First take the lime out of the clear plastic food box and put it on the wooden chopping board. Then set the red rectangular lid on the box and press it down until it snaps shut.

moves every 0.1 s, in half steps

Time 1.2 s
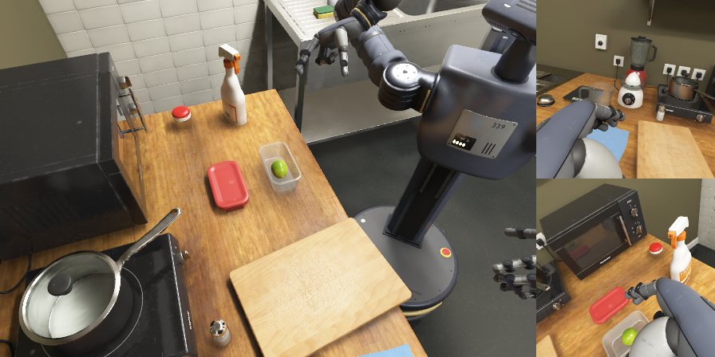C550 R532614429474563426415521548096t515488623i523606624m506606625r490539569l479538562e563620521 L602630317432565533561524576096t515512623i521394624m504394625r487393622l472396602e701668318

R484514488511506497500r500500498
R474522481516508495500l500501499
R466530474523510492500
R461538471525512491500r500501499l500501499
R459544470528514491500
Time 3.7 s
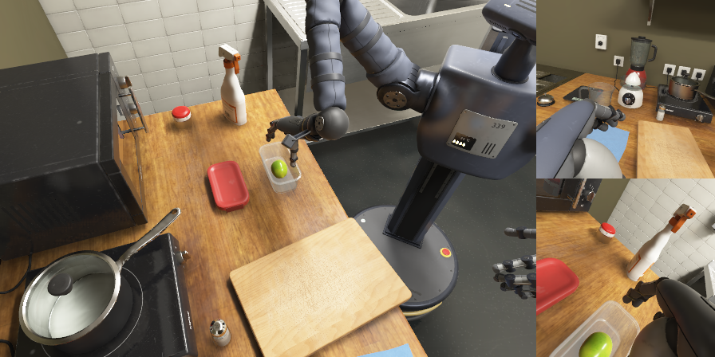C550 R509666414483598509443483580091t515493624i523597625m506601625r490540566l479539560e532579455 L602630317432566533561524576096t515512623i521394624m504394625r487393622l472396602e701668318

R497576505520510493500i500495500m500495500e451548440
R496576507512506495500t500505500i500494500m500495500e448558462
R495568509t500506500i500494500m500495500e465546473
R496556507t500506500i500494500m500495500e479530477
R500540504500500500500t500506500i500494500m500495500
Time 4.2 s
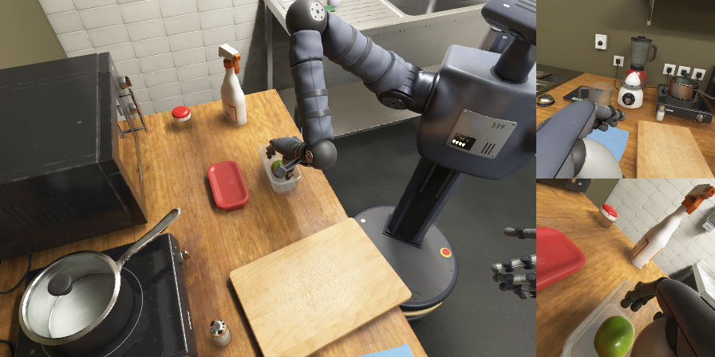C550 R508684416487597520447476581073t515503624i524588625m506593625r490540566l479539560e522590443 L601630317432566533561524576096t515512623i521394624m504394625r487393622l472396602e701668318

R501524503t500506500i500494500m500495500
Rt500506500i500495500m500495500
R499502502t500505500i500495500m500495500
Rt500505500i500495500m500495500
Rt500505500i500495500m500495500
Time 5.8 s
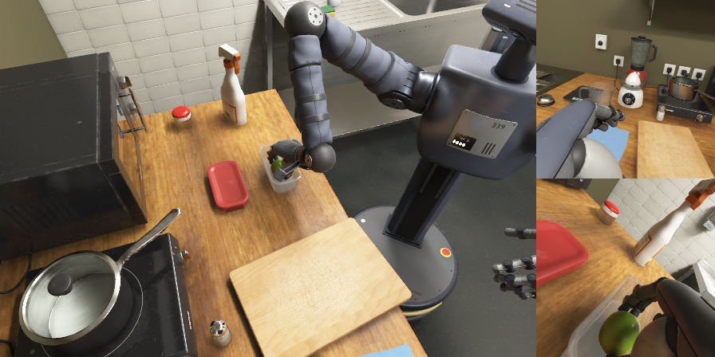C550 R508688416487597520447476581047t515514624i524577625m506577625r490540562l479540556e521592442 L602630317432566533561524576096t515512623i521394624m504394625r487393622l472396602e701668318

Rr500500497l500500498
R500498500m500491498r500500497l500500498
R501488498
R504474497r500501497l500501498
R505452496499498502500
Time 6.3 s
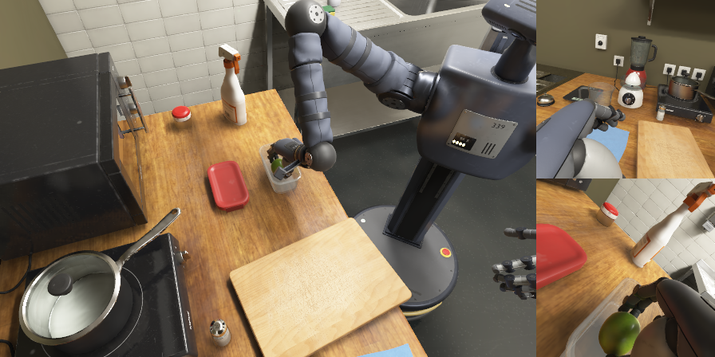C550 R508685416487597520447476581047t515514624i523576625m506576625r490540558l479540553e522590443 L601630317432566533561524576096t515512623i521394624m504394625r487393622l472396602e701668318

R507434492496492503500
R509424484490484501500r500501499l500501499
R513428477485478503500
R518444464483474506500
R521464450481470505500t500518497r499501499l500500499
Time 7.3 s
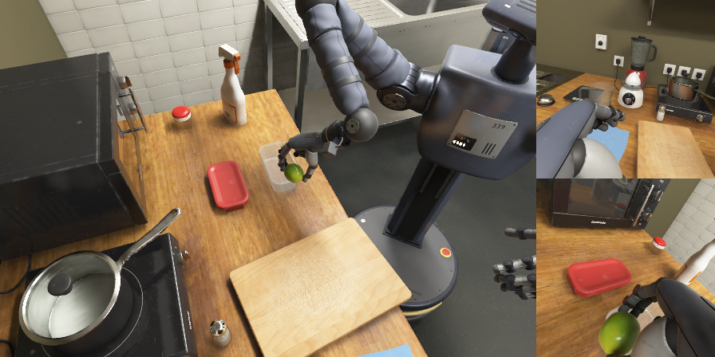C550 R517666392478596483417491555046t515514624i523576625m506576625r490542556l478542551e527584452 L602630317432566533561524576096t515512623i521394624m504394625r487393622l472396602e701668318

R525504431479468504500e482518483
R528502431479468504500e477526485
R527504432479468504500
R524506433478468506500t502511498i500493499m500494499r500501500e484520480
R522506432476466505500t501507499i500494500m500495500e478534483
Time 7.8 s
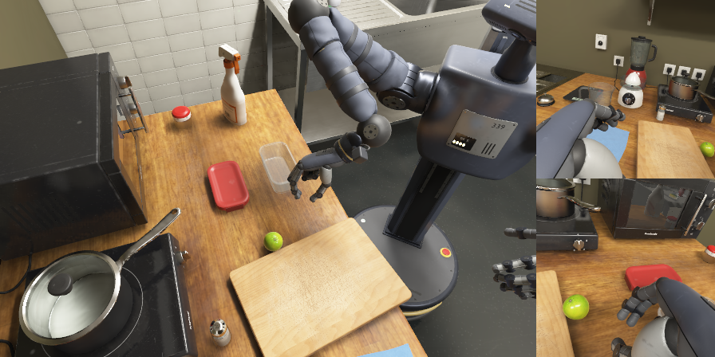C550 R524667372482590460405494529020t516532621i523567624m506567623r490542556l478542551e523589446 L602630317432566533561524576096t515512623i521394624m504394625r487393622l472396602e701668318

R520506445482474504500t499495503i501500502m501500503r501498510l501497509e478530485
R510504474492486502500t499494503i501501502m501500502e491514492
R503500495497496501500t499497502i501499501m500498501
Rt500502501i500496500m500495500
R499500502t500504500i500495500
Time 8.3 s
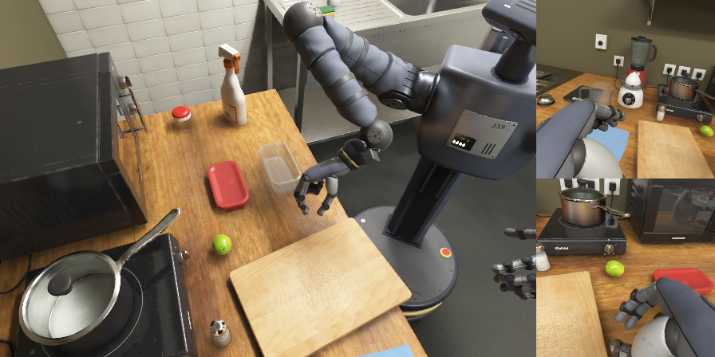C550 R527667365486586451402494518018t515530624i524564625m506563625r491540566l479539559e521593444 L602630317432565533561524576096t515512623i521394624m504394625r487393622l472396602e701668318

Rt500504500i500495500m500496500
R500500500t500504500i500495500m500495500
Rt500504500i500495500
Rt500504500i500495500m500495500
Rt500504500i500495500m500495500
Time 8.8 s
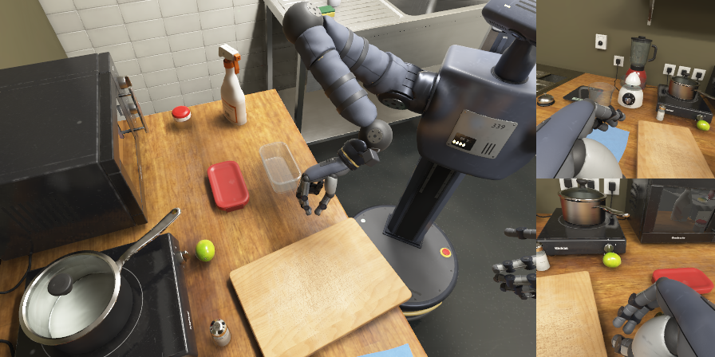C550 R527667365486586451402494518005t515536624i524556626m506556625r491540566l479539560e521593444 L602630317432565533561524576096t515512623i521394624m504394625r487393622l472396602e701668318

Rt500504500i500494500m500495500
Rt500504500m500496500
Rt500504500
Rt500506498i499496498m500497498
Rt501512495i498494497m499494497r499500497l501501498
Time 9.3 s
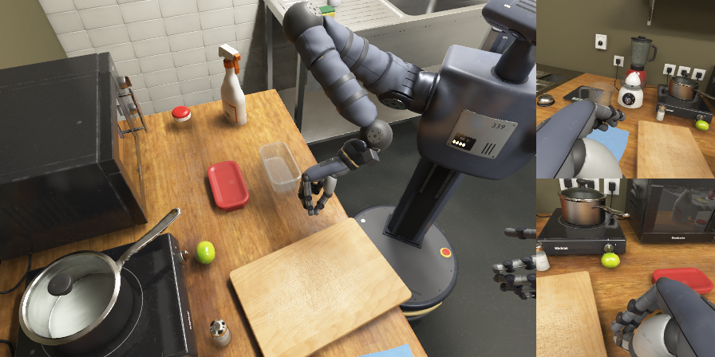C550 R527667365486586451402494518000t515541624i524550626m507551625r491540566l479539560e521593444 L602630317432565533561524576096t515512623i521394624m504394625r487393622l472396602e701668318

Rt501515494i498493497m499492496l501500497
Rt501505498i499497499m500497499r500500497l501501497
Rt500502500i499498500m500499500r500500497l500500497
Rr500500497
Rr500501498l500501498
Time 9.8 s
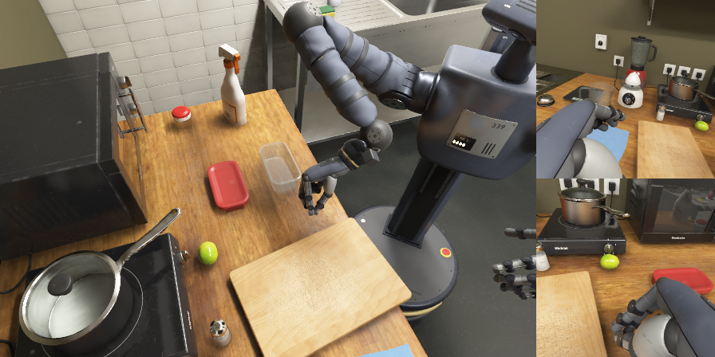C550 R527667365486586451402494518000t515541624i524550626m506550625r490540561l479539555e521593444 L602630317432565533561524576096t515512623i521394624m504394625r487393622l472396602e701668318

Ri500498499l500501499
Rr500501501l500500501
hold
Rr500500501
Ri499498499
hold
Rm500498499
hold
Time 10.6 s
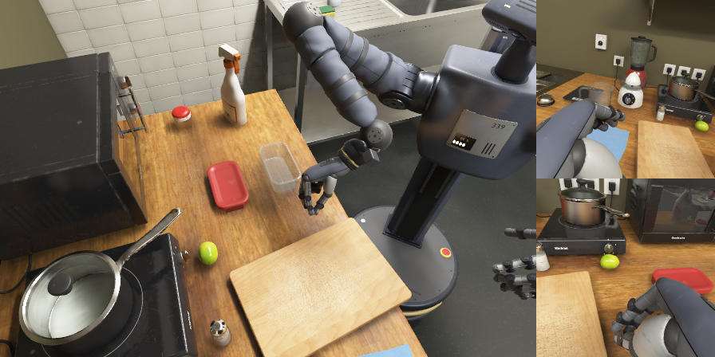C550 R527667365486586451402494518000t515542624i524550625m506550625r490541561l478540556e521593444 L602630317432565533561524576096t515512623i521394624m504394625r487393622l472396602e701668318

R492500498500502500500t500497500i501505501m500505501
R480500498498506499500t500478502i502523503m501524503r500500502l501500502
R459502495497514501500t500461501i502539502m501536502r500498503l501499503
R439504491497522501500t500461499i500533500m500535499r500498503
R422504488496528500500i498524497m499524497r500500502l500500502
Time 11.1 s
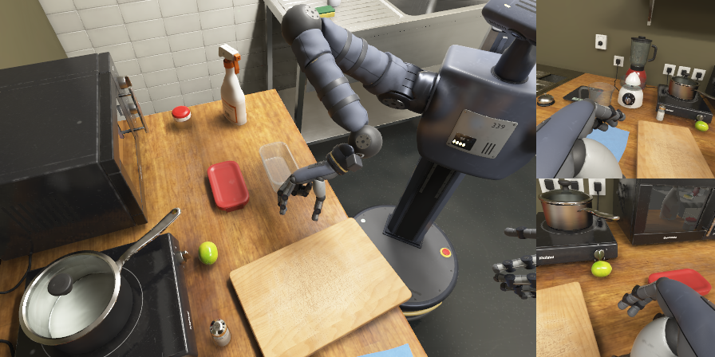C550 R516668363480585451405495530069t515503625i525588627m507588627r490539564l479539558e520594444 L602630317432566533561524576096t515512623i521394624m504394625r487393622l472396602e701668318

R408504485494532499500
R400504485494534499500r500501501
R400504485495536502500
R400504485495536502500
R400504485493536501500
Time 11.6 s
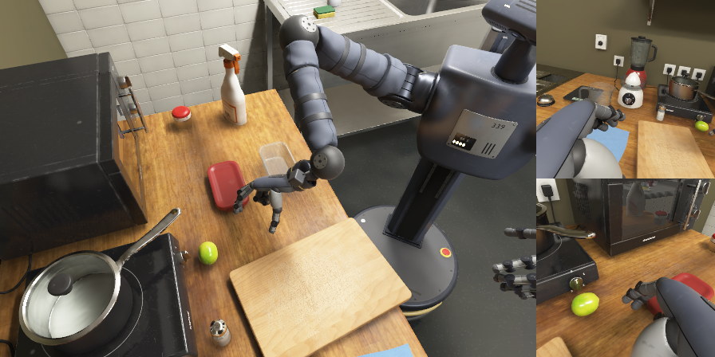C550 R489669359465583455419498559084t515497624i524596625m506596625r490540566l479539559e518598439 L602630317432566533561524576096t515512623i521394624m504394625r487393622l472396602e701668318

R408504485495532502500
R420502487496528500500
R441502490496520500500
R462500495497514501500
R480500498
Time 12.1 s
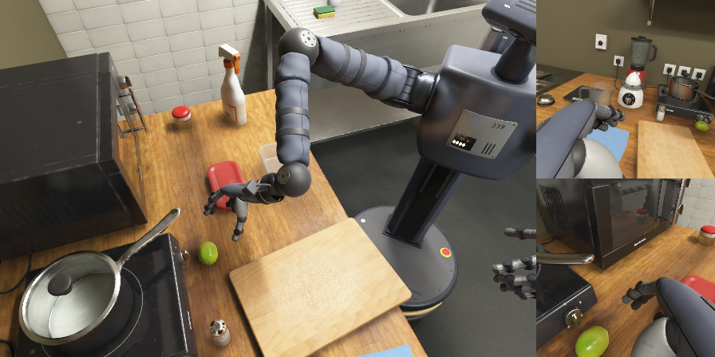C550 R472670357457581461433500574084t515497624i524596625m506596625r490540566l479539559e518601430 L601630317432566533561524576096t515512623i521394624m504394625r487393622l472396602e701668318

hold
hold
R494510494t500503500i500498500m500498500
R486522488t500506500i500495500m500495500
R480538479m500495500
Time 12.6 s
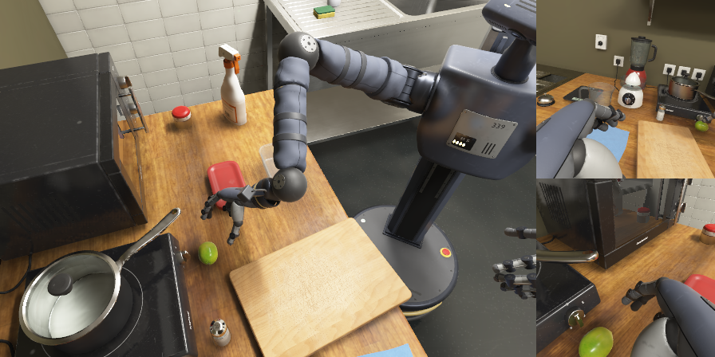C550 R469673355457581461433500574076t515501624i524593625m506593625r490540566l479539559e517602428 L602630317432566533561524576096t515512623i521394624m504394625r487393622l472396602e701668318

R474550474t500504500i500499500m500498500
R473552475t500509500i499496500m500496500r500500499l500500499
R478548478t500501500i500498500m500499500r500500501l500500501
R482542483i500499500
R485536487t500496500
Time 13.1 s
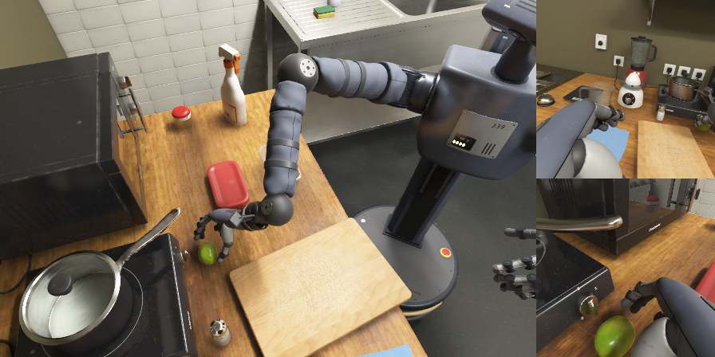C550 R463686349457581461433500574070t515505624i524590625m506590625r490540566l479539560e517610418 L602630317432566533561524576096t515512623i521394624m504394625r487393622l472396602e701668318

R489526491
R494518494l500500499
hold
hold
R500498500
hold
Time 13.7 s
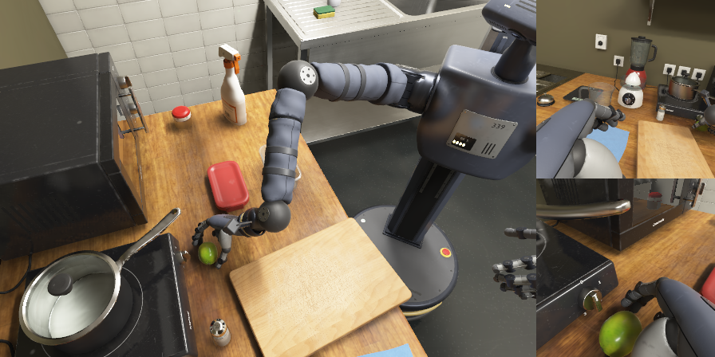C550 R462689348457581460433500574072t515503624i524590625m506590625r490540566l478539559e517613416 L602630317432565533561524576096t515512623i521394624m504394625r487393622l472396602e701668318

Rt500505500i500496500m500496500
Rt500506500i500495500m500495500
Rt500506500i500495500m500495500
Rt500505500i500495500m500495500
Rt500505500i500495500m500495500
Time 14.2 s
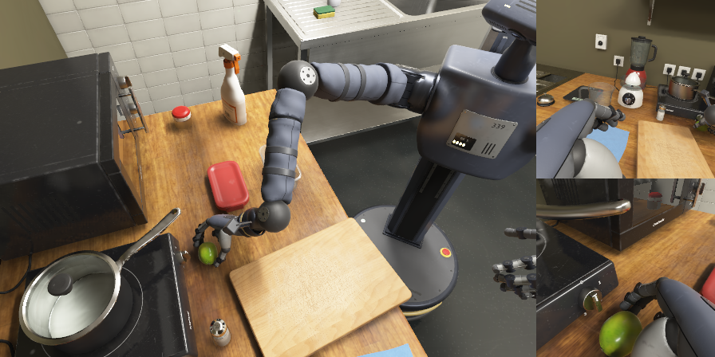C550 R462689348457581461433500574058t515511624i524583625m506583625r490540566l478539559e517613416 L602630317432565533561524576096t515512623i521394624m504394625r487393622l472396602e701668318

Rt500504500i500495500m500495500
Rt500504500i500495500m500495500
Rt500504500i500495500m500495500
Rt500499500i500495500m500499500
Rt499500500i500499500
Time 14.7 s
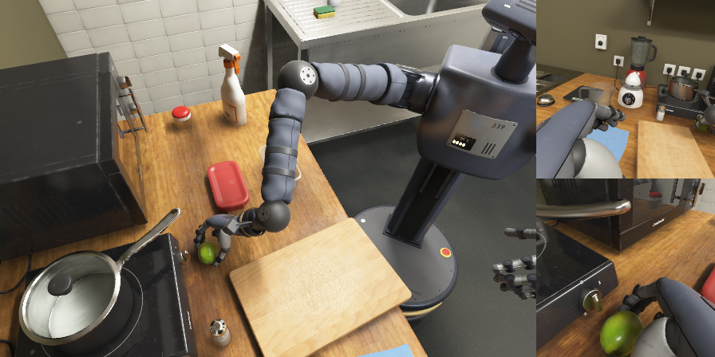C550 R462689348457581461433500574050t515512624i524577626m506579625r490540566l478539559e517613416 L602630317432566533561524576096t515512623i521394624m504394625r487393622l472396602e701668318

Rt500508499i500498499m500497499r500500499
Rt501517498i499495499m500493498r500500497l501500497
Rt502520497i499492499m500491498
Ri499491499m500491498r500500497
Rt501518497i499490499m500489498r500500497l501500498
Rl500500498
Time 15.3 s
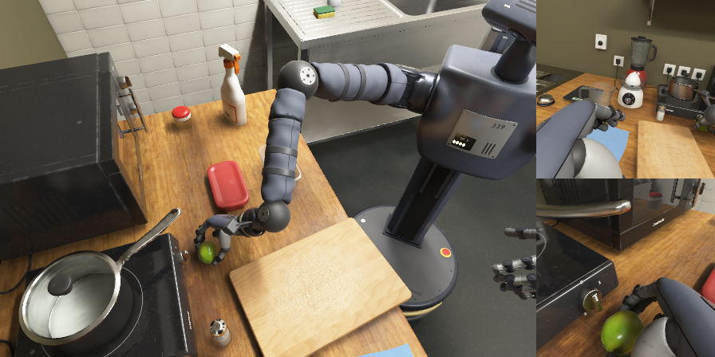C550 R462689348457581461433500574045t515516624i524576625m506577625r491540562l479539556e517613416 L601630317432566533561524576096t515512623i521394624m504394625r487393622l472396602e701668318

Rt501518497r500500497l500500498
R502498501m500491498l500500498
R503488502r499500497l500501498
R506474506
R515454506499494502500
R527438506497490501500r500501498l500501498
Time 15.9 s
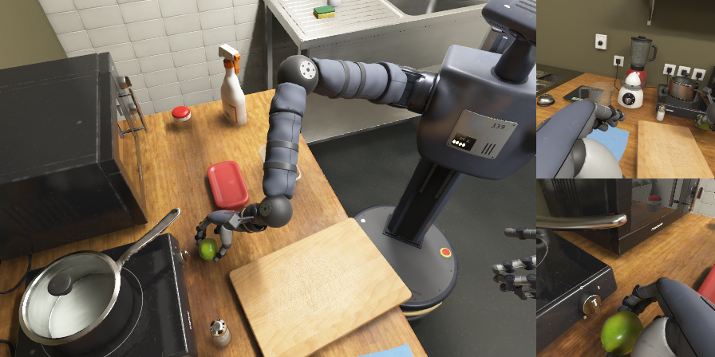C550 R463684349457581460431500573045t515516624i524575625m506577625r490540558l479540553e517610419 L601630317432566533561524576096t515512623i521394624m504394625r487393622l472396602e701668318

R545436493497484501500
R561448477496478503500
R575470460496476503500r500502499l500501499e505486507
R582488448496476503500e502502492
R584500444496476503500e506504478
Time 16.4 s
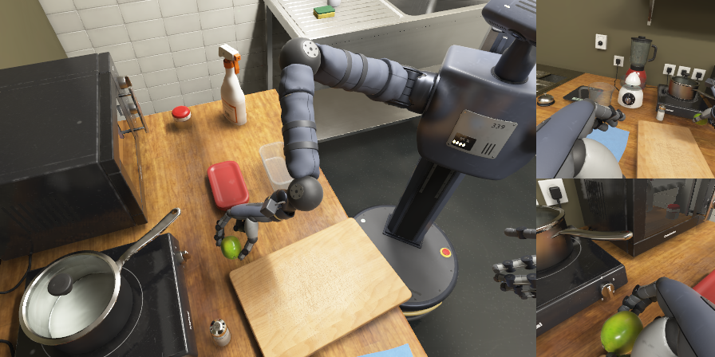C550 R478673343463579451420501560045t515516624i524575625m506577625r490542556l478542551e518604423 L602630317432566533561524576096t515512623i521394624m504394625r487393622l472396602e701668318

R583506443495474504500e503510474
R578516447494472503500e498518478
R569526454495472502500e498520478
R554536466495476502500
R537538475496480503500
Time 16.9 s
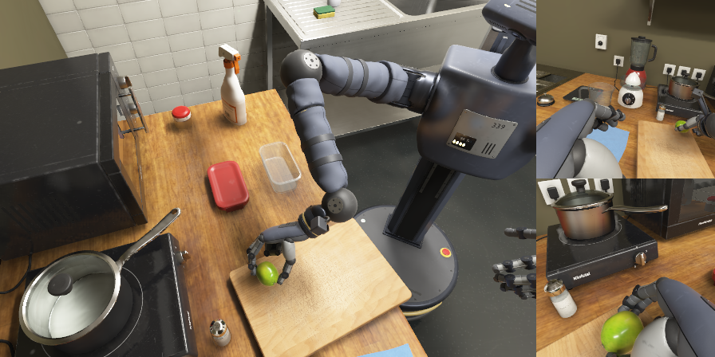C550 R499677328474576440408500539045t515516624i524575625m506577625r490543556l478542550e519608416 L602630317432565533561524576096t515512623i521394624m504394625r487393622l472396602e701668318

R519534487497488501500
R506524497
R502514501500498500500
R500506500
hold
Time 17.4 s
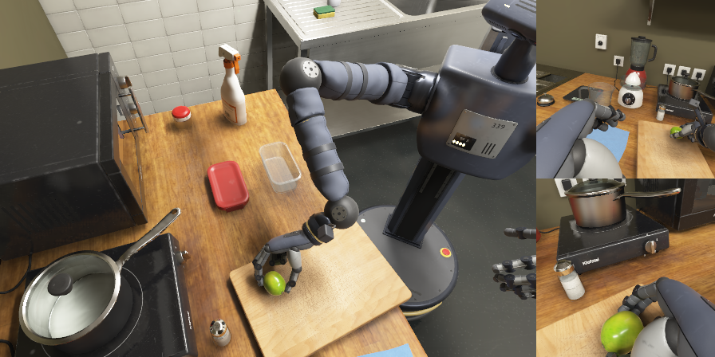C550 R503684326478574437405500532045t515516624i524575625m506576625r490543556l478542550e518610414 L601630317432566533561524576096t515512623i521394624m504394625r487393622l472396602e701668318

hold
hold
Rt497493500i500507500m500506500
Rt496493501i500508500m501508501
Rt496488500i500508500m501508501
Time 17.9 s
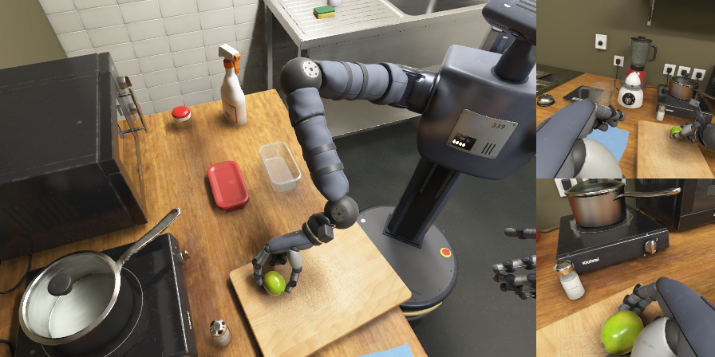C550 R503684326479574437405500532050t514514624i524578625m506579625r490543556l478542550e518610414 L602630317432565533561524576096t515512623i521394624m504394625r487393622l472396602e701668318

Rt497487500i500508500m500508501
Rt498488499i499508499m499508500
Rt498490499i498508499m498508500
Rt498490499i498508499m498508500
Rt499491499i499508499m499508500
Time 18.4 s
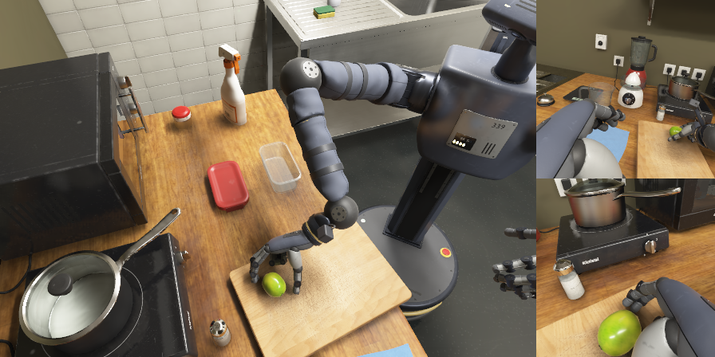C550 R503684326479574437405500532084t510494624i522593624m505594626r490543556l478542550e518610414 L602630317432565533561524576096t515512623i521394624m504394625r487393622l472396602e701668318

Rt498490497i500508499m499508500
Rt498488495i500506499m500508499
Ri500505499m500508499
Ri500504499m500508498
R500498500m500508498
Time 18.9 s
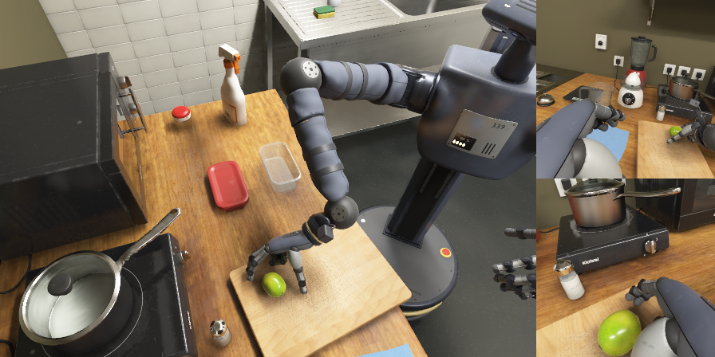C550 R503684326479574437405500532096t507479619i522603623m504607625r490543556l478542550e518610414 L602630317432565533561524576096t515512623i521394624m504394625r487393622l472396602e701668318

R501490503i500502500m500507499
R502476508
R504454514500496500500i500501500m500503500
R502436522503492499500i500502500m500503500
R496430536507484499500
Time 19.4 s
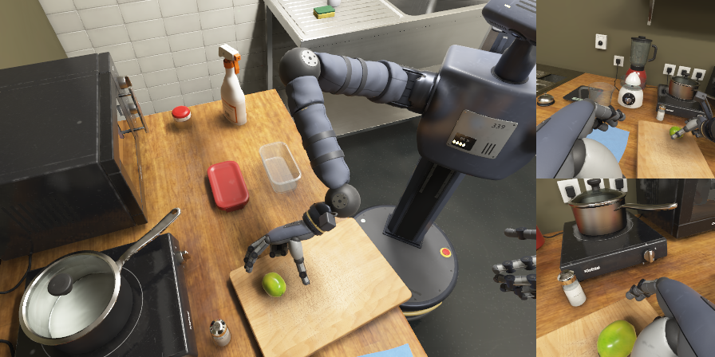C550 R503675328480575437404500529096t507478618i522606623m504615624r490543556l478542550e518606421 L602630317432565533561524576096t515512623i521394624m504394625r487393622l472396602e701668318

R487434552509478500500i500502500
R473454572509478500500i500503499
R463474587507480499500i500504499
R457492593507482499500
R456502595504484500500i500503499
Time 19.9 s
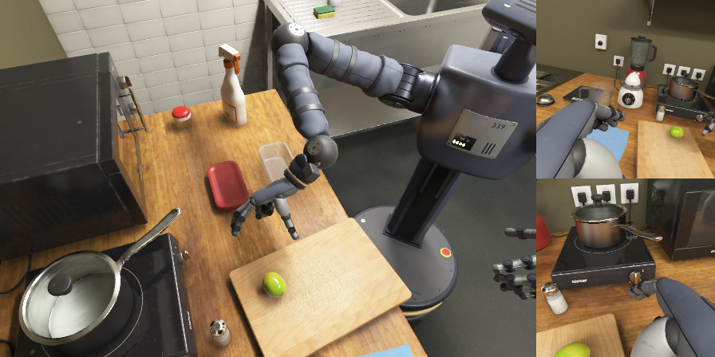C550 R496665348492579440401498511096t507478618i522611622m504616624r490543556l478542550e513609451 L602630317432565534561524576096t515512623i521394624m504394625r487393622l472396602e701668318

R455506596504484500500i500504499
R455506596506486501500
R456508595506486501500i500503499
R457508593505486498500i500503499e531676575
R454510594505486498500e544658557
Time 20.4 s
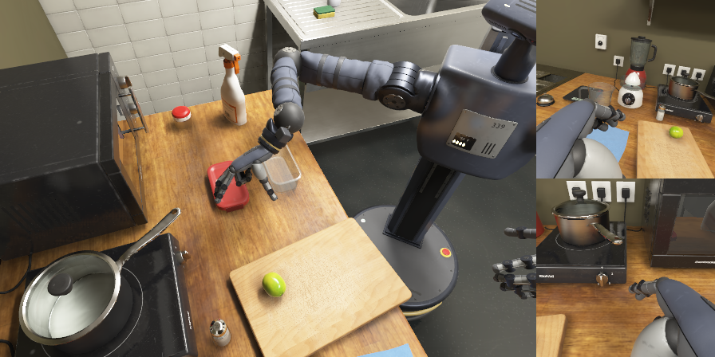C550 R485666374500582443400498497096t507478618i522616620m504616624r490543556l478542550e516645481 L602630317432565533561524576096t515512623i521394624m504394625r487393622l472396602e701668318

R453510595506486501500e550626542
R455510596506486501500e549596532
R455506596506486501500e544568525
R457506593506486501500
R459506585506486501500
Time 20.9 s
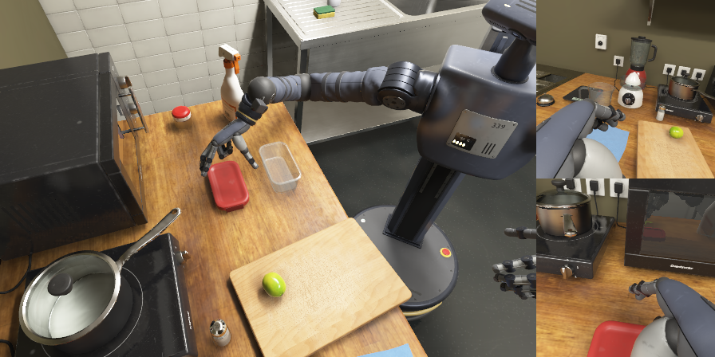C550 R473668399508584447401499484096t507478618i522616620m504616624r490543556l478542550e528670489 L602630317432565533561524576096t515512623i521394624m504394625r487393622l472396602e701668318

R469506563504490500500
R482504540504494500500
R492500518
hold
hold
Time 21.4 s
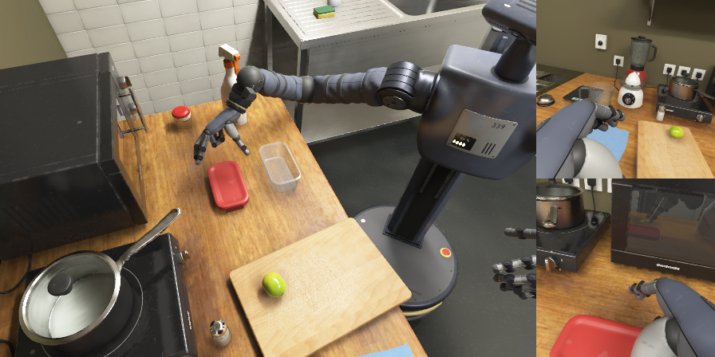C550 R468669409510586450402499479096t507478618i522616620m504616624r490543556l478542550e531672491 L602630317432565533561524576096t515512623i521394624m504394625r487393622l472396602e701668318

R500500500
R500502500500498500500
R500514496502496501500
R501532489503492499500
R503556483504488500500
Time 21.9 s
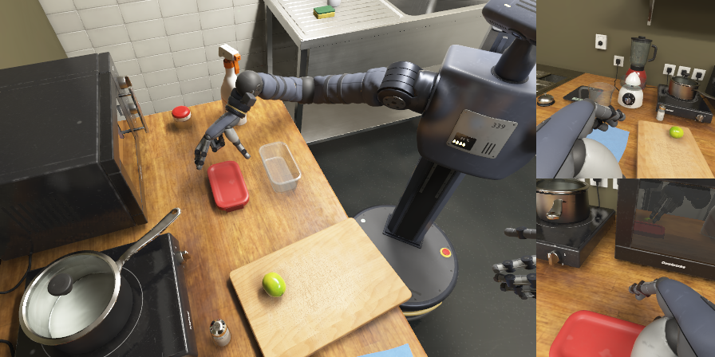C550 R468674408513587452403500474096t507478618i522616620m504616624r490543556l478542550e531673491 L602630317432565533561524576096t515512623i521394624m504394625r487393622l472396602e701668318

R503572479504488500500e509510505
R504570481503492499500
R503558486500496500500
R503538490500498500500
R503522495
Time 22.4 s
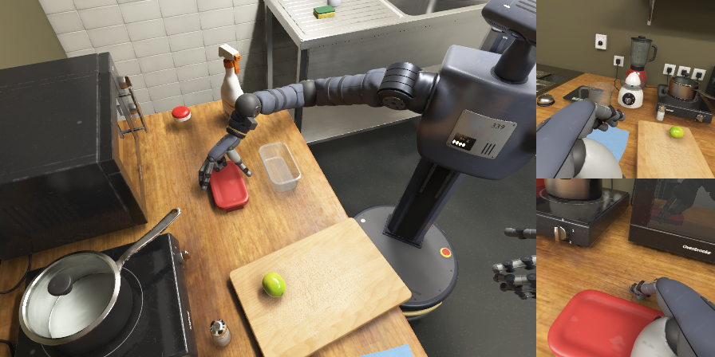C550 R469689404516587454405500469096t507478618i522616620m504616624r490543556l478542550e534676491 L602630317432566533561524576096t515512623i521394624m504394625r487393622l472396602e701668318

R501510498
hold
hold
hold
Rt508514506i502486505m502485501r500498510l501497509
hold
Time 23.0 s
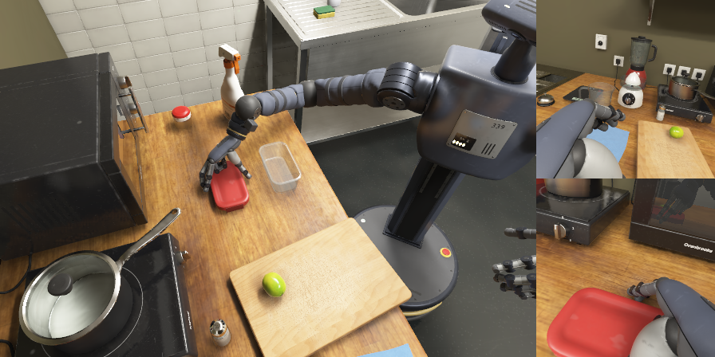C550 R469690404515587454405500469096t509481620i522612622m505612624r490542558l478541552e534677491 L602630317432566533561524576096t515512623i521394624m504394625r487393622l472396602e701668318

hold
Rt502503501i500501500m500494500
Ri500501500m500494501
Rm500499501
Rt500512504i500495502m500496501r500500499l500500499
Rt500522505i499491502m500491500r500500497l500500498
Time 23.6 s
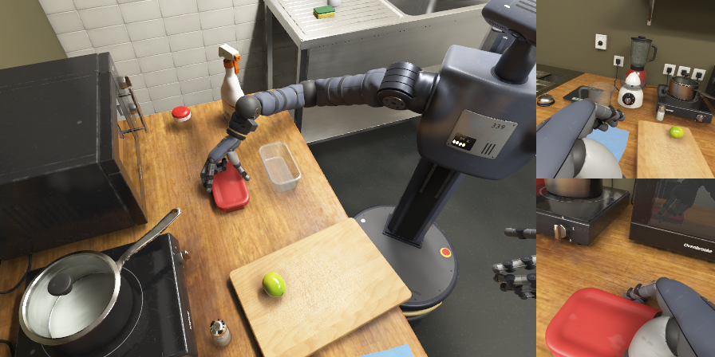C550 R469689404515587454405500469096t515488623i524604625m506601626r490541566l479539559e534677491 L602630317432565533561524576096t515512623i521394624m504394625r487393622l472396602e701668318

Rt500527505i499488503m500486500l501500497
Rt499525504m500485500r500500497
Ri499487503m500484500r500500497l501501497
hold
R500500500r500500497l500500498
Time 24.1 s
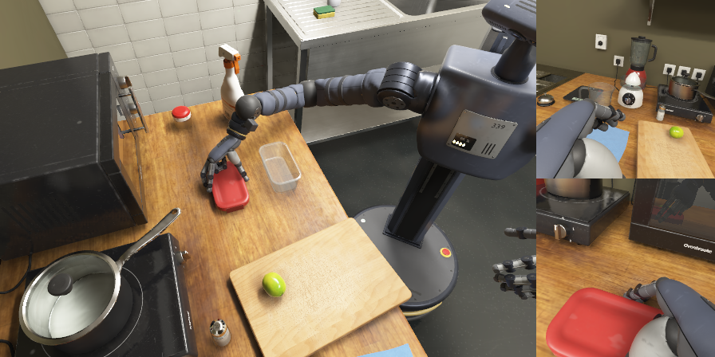C550 R469689404515587454405500469095t515491624i524602625m506601625r490541561l479540555e534677491 L602630317432565533561524576096t515512623i521394624m504394625r487393622l472396602e701668318

R500492500l500500498
R500480500r500501497l500500498
R504456500
R508434502
R519422506r499501498l500501499
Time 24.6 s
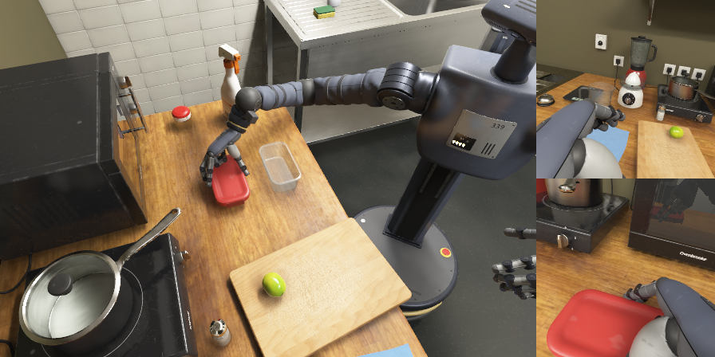C550 R470681404515587454405500469095t514491624i524602626m506601625r490542558l479540552e532674491 L601630317432566533561524576096t515512623i521394624m504394625r487393622l472396602e701668318

R535420511
R556438518500498500500
R576458524r500501499l500501499e521512516
R586480528
R586496528
